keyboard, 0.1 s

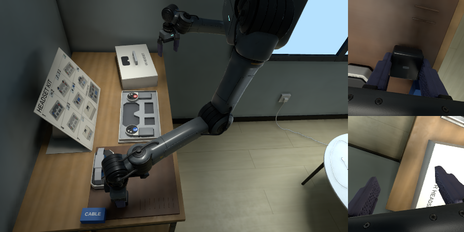R 22 686 1114, 0 100 0, -81 0 -59, 94. L -127 831 351, 0 100 0, 12 0 -99, 47. Base. Camera 882, 6 73 68, 100 -8 0

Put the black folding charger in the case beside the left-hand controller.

L> d2 r13 w14 x10
